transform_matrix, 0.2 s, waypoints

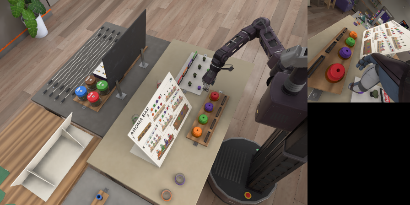R 391 -141 87, -2 -1 -100, 35 94 -2, 45, tips 13 10 105, 20 68 105, 6 68 105, -9 34 55, -18 33 50. Base. Camera 281 711 1201, 28 -47 -83, -91 -41 -8
matrix: -0.938 0.346 -0.023 0.391 0.346 0.938 -0.013 -0.141 0.017 -0.021 -1.000 0.087; gripper: 0.045; thumb: 0.013 0.010 0.105; index: 0.020 0.068 0.105; middle: 0.006 0.068 0.105; ring: -0.009 0.034 0.055; little: -0.018 0.033 0.050
base: 0.000 0.000 0.000

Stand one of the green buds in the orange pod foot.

matrix: -0.938 0.347 -0.024 0.444 0.347 0.938 -0.014 -0.159 0.018 -0.022 -1.000 0.089; gripper: 0.037; thumb: 0.013 0.014 0.105; index: 0.020 0.064 0.105; middle: 0.006 0.064 0.105
